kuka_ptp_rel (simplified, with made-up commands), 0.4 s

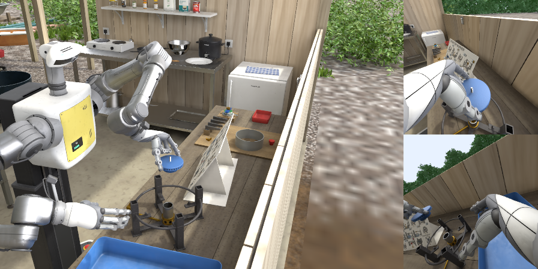R joints -36 74 27 122 -61 31 -156, 431 -357 251, 20 84 -50, 97 -23 0, 104, tips 9 -10 133, 25 112 135, 7 113 135, -11 113 131. L joints 124 17 -95 90 -91 98 -5, 543 -104 297, 48 -16 -86, -30 -95 1, 61, tips 10 2 134, 17 -102 136, 7 -49 67, -11 -46 60. Torso joints 731. Base. Camera 875 -1103 933, -19 87 -45, 97 23 3

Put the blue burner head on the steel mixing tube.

R: PTP_REL {A1 -0.06, A2 -0.03, A3 0.06, A4 0.05, A5 -0.01, A6 0.00, A7 0.00}
L: PTP_REL {A1 -4.33, A2 -4.71, A3 -2.75, A4 0.85, A5 -3.42, A6 -2.71, A7 5.34}
L: GRIP(45.9)
L: SET_thumb({thumb_x 1.0, thumb_y -0.8, thumb_z -0.9})
